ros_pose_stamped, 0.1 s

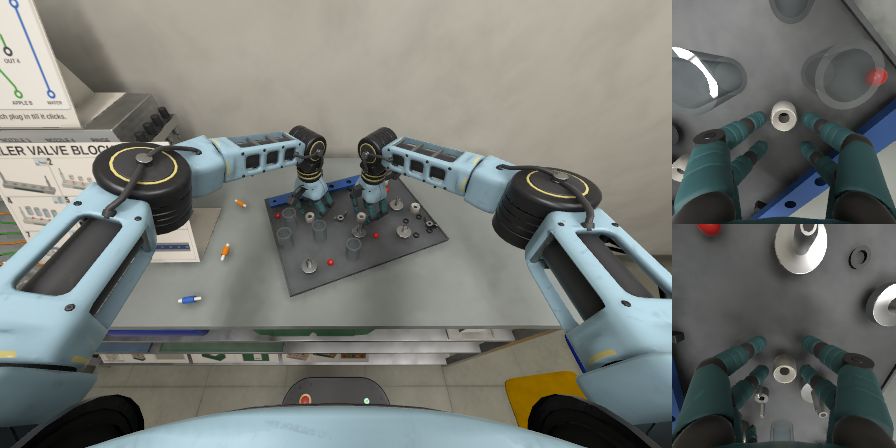R 575 -91 33, 0 0 -100, -87 -50 0, 35, tips 19 -26 131, 19 26 131, -19 26 131, -19 -26 131. L 582 66 33, 0 1 -100, 51 86 0, 35, tips 19 26 131, 19 -26 131, -19 -26 131, -19 26 131. Base. Head 0 52. Camera 131 0 552, 61 0 -79, 0 -100 0
right_pose: {position: {x: 0.5747, y: -0.0911, z: 0.0332}, orientation: {x: -0.866, y: 0.501, z: 0.002, w: 0.001}}
right_gripper: {position: 0.0352}
right_thumb: {thumb_x: 0.0186, thumb_y: -0.0258, thumb_z: 0.1311}
right_index: {index_x: 0.0186, index_y: 0.0257, index_z: 0.1313}
right_middle: {middle_x: -0.0186, middle_y: 0.0257, middle_z: 0.1313}
right_ring: {ring_x: -0.0186, ring_y: -0.0256, ring_z: 0.1313}
left_pose: {position: {x: 0.5824, y: 0.0661, z: 0.0330}, orientation: {x: -0.262, y: -0.965, z: -0.002, w: 0.002}}
left_gripper: {position: 0.0355}
left_thumb: {thumb_x: 0.0186, thumb_y: 0.0258, thumb_z: 0.1309}
left_index: {index_x: 0.0186, index_y: -0.0259, index_z: 0.1312}
left_middle: {middle_x: -0.0186, middle_y: -0.0262, middle_z: 0.1312}
left_ring: {ring_x: -0.0186, ring_y: 0.0259, ring_z: 0.1312}
base: {forward: 0.0000, left: 0.0000, turn_left: 0.000}
head: {pan: 0.000, tilt: 0.908}

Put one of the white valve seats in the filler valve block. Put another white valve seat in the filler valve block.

right_pose: {position: {x: 0.5742, y: -0.0912, z: 0.0309}, orientation: {x: -0.866, y: 0.501, z: 0.001, w: 0.002}}
right_gripper: {position: 0.0279}
right_thumb: {thumb_x: 0.0186, thumb_y: -0.0219, thumb_z: 0.1306}
right_index: {index_x: 0.0186, index_y: 0.0198, index_z: 0.1298}
right_middle: {middle_x: -0.0186, middle_y: 0.0199, middle_z: 0.1298}
right_ring: {ring_x: -0.0186, ring_y: -0.0198, ring_z: 0.1298}
left_pose: {position: {x: 0.5825, y: 0.0657, z: 0.0305}, orientation: {x: -0.262, y: -0.965, z: -0.002, w: 0.001}}
left_gripper: {position: 0.0290}
left_thumb: {thumb_x: 0.0186, thumb_y: 0.0219, thumb_z: 0.1309}
left_index: {index_x: 0.0186, index_y: -0.0206, index_z: 0.1297}
left_middle: {middle_x: -0.0186, middle_y: -0.0208, middle_z: 0.1297}
left_ring: {ring_x: -0.0186, ring_y: 0.0205, ring_z: 0.1297}
base: {forward: 0.0001, left: 0.0001, turn_left: 0.000}
